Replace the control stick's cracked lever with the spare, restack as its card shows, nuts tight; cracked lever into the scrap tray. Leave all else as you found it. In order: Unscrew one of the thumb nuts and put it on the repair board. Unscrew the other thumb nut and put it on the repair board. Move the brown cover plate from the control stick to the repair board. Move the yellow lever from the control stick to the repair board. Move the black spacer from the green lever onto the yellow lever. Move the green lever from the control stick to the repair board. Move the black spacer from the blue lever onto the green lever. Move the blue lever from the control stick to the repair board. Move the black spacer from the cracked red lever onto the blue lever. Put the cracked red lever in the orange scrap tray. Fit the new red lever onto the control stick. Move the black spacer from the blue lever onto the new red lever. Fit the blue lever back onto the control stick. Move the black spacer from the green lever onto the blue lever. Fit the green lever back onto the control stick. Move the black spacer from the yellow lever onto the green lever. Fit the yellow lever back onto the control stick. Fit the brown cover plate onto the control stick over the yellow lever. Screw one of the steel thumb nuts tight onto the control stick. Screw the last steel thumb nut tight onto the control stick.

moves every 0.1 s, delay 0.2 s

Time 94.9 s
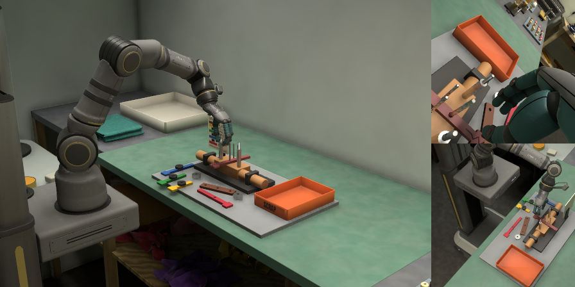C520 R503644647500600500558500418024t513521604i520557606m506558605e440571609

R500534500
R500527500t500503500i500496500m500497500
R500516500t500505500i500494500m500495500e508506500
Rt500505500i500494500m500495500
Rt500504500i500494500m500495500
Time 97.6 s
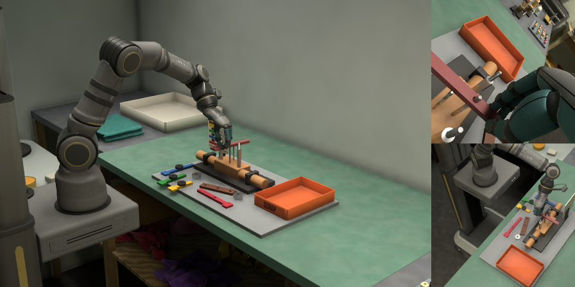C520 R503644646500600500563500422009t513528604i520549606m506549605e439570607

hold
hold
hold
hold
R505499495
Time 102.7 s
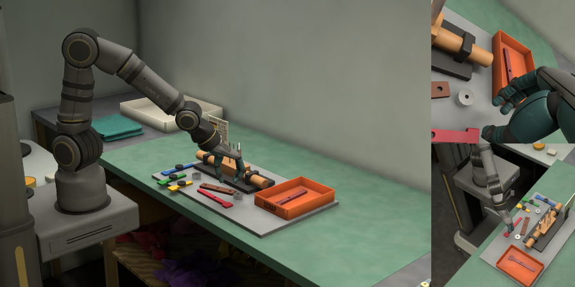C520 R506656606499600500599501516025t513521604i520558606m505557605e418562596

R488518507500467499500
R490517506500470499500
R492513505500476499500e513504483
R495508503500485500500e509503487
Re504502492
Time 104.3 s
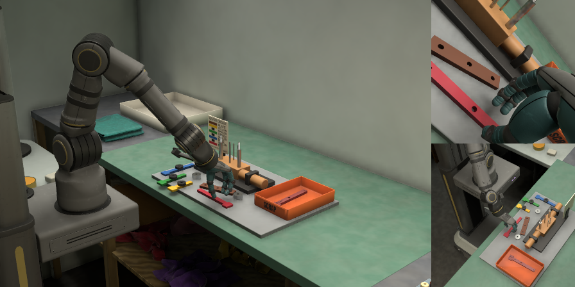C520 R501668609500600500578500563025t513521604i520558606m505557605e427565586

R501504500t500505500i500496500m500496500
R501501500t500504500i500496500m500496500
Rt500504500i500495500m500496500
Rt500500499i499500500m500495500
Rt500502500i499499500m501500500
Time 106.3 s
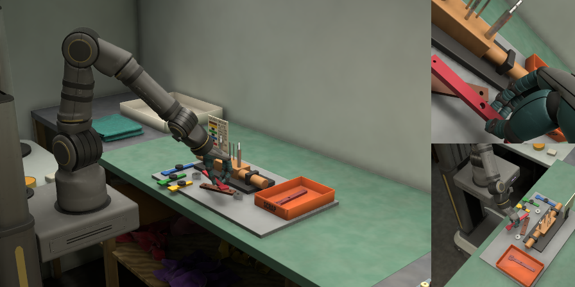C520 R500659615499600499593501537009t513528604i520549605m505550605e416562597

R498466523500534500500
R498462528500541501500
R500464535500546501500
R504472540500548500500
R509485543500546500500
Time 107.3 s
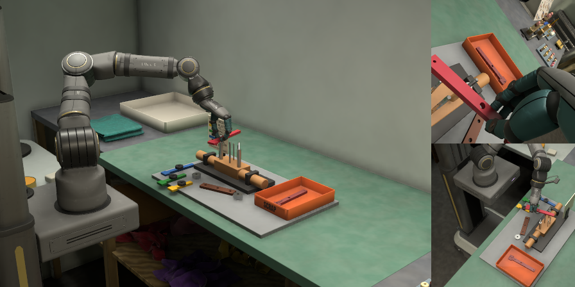C520 R502637642500600499575500434009t513528604i520549605m505550605e403590649

R503507506
hold
hold
R501500500
R501500500500500500500
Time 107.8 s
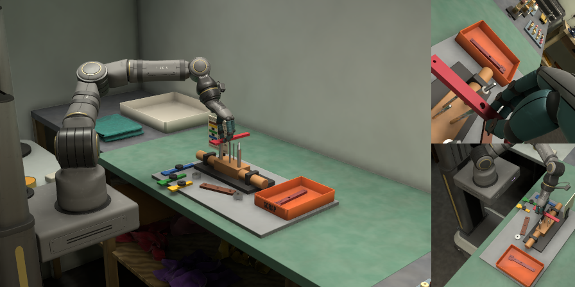C520 R505640648500600500560500420009t513528604i520549605m505550605e410597654

hold
R501501499
R500502498500499500500
R500504498500498500500t501519493m500491496
R501504499
R501504499
hold
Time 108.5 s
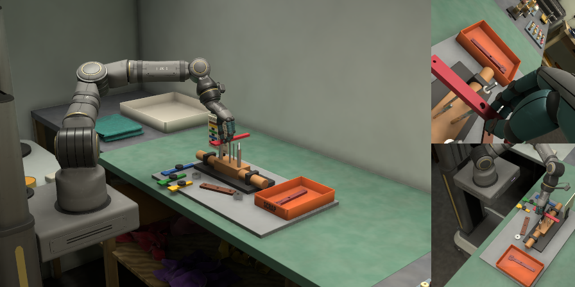C520 R505641648500600500561500421009t512528604i520549605m505550605e409597654

R500501499
R499500500
R500500500
R501500500
R502501500
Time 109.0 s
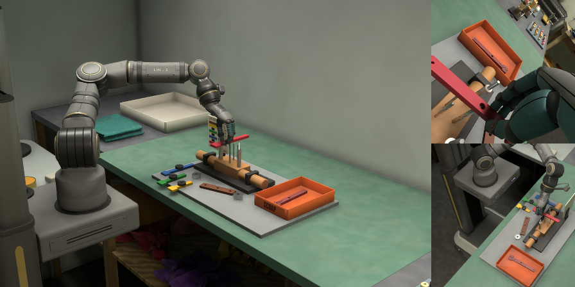C520 R505642648500600500562500421009t512528604i520549605m506550605e409597654

R501501500
R501502499
R500501499
hold
hold
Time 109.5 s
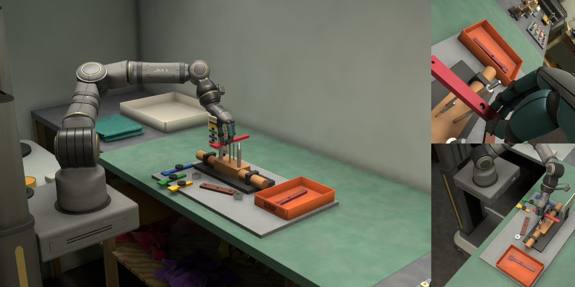C520 R505642648500600500562500421009t512528604i520549605m506550605e409597654

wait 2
R501504500500502500500
R501508499500503500500
R501512499
R501515499
R500519500
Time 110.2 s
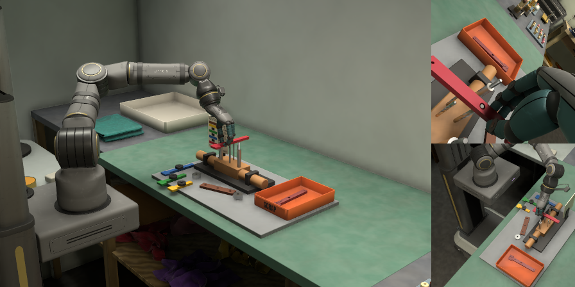C520 R505644648500600500560500420009t512528604i520549605m506550605e410599655

R500522500
R500525499t503519492i499491497m499490495
R501525499t502515495i499493498m499493497
R501522499t501505499i500498500m500497499
R501518499t499499500i499500500m500501500
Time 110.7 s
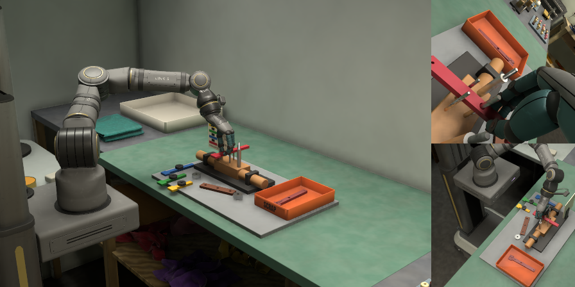C520 R505653648500600500560500420009t512529604i520549605m506550605e410602656

R500511499t499499500i499501500m500501500
Rt500499500i500502500m500502500
Rt500498500i500503500m500502500
Rt500495500i500505500m500505500
Ri500506500m500505500
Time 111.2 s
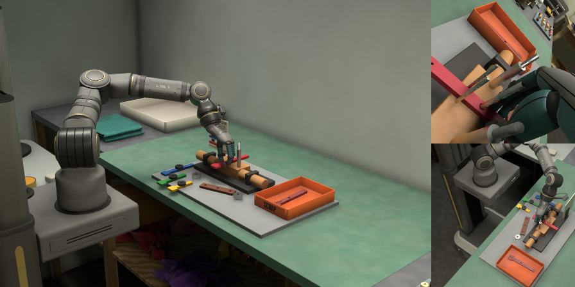C520 R505659648500600500560500420013t512526605i519551606m506552605e410603657

Rt501497500
hold
hold
R501494500
R501486500
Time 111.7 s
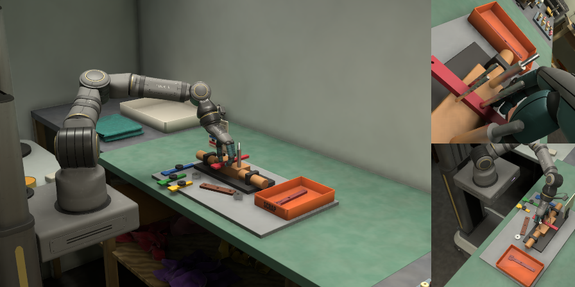C520 R505659648500600500560500420023t512522605i520558606m506557605e410603657

R501477500
R501470499
R501467499
R500467500t500498500i500501500m499501500
R495473502t500493500i500506500m499506500
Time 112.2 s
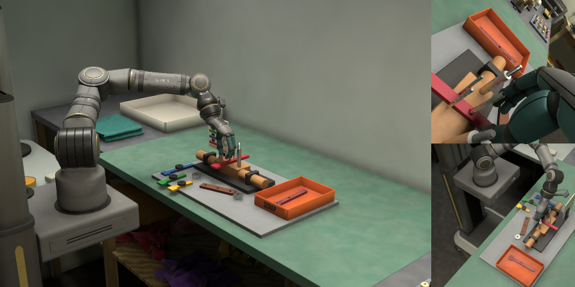C520 R505651648500600500560500420024t513522605i520558606m506558605e410601656

R489481505t500494500e490497499
R480496511500499500500
R471510516
R462522521500498500500
R455528524500498500500
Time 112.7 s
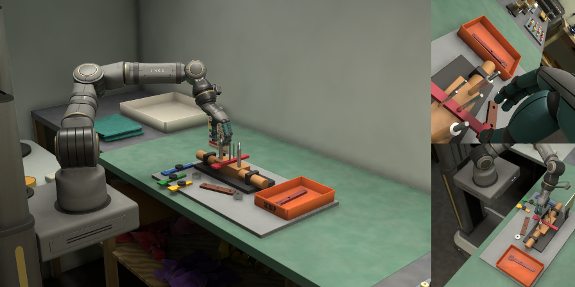C520 R500643650500600500560500420035t513516605i520564606m505563605e407598655

R450531526500498501500
R449532527500498501500
R452531525500498501500e465505490
R458527522500498500500e471502489
R467521517
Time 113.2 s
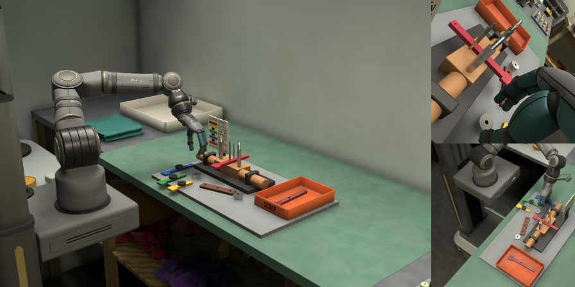C520 R481655661500600500562500422036t513516605i520564606m505563605e390603654

R477515512
R487508507500499501500
R495504503
hold
hold
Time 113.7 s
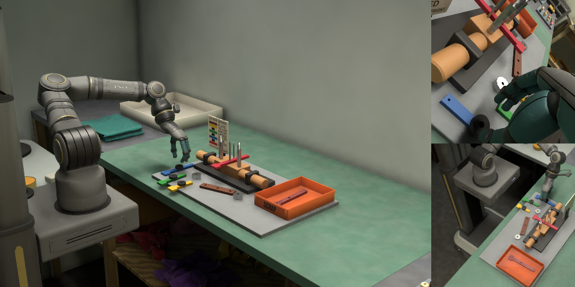C520 R469663667500600500564500423036t513516605i520564606m505563605e381604651

hold
hold
hold
R502499499
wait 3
R501506499
R500513499
R500518499e502501502
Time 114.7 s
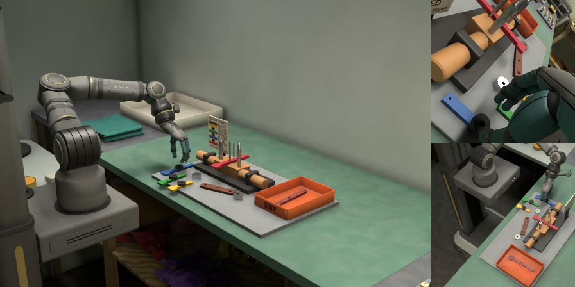C520 R469663667500600500564500423036t513516605i520564606m505563605e381604651

R500519499t500505500i500496500m500497500e504497501
R501514499t500507500i500494500m500495500e504495500
R501508499i500494500m500495500
Rt500506500i500494500m500495500
Rt500505500i500494500m500495500
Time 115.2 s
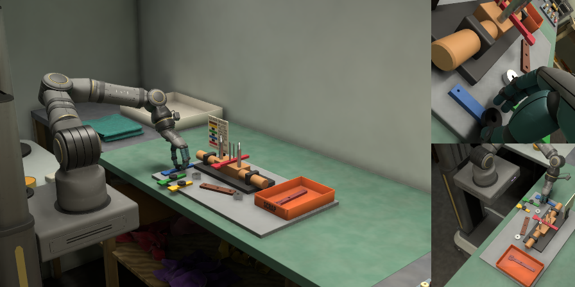C520 R469669667500600500564500423025t513521605i520559606m505559605e382604651

R501500500t500504500i500493500m500495500
Rt500499500i500499500m500495500
Rt501505499i500496499m500499500
Rt501511497i499494498m500498498
Rt502517495i499492497m500496497
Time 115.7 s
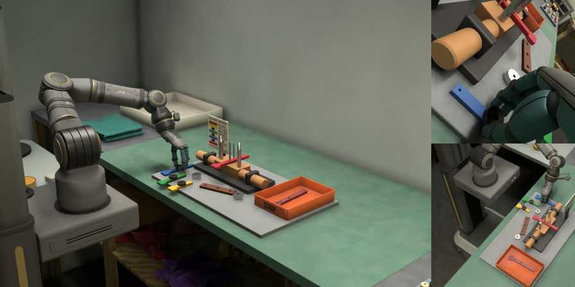C520 R469670667500600500564500423020t512522605i520555606m505554606e382604651

Rt502517495i499492497m500495497
Ri499491497m500495498
Rt502515496
R501496499
R501490499
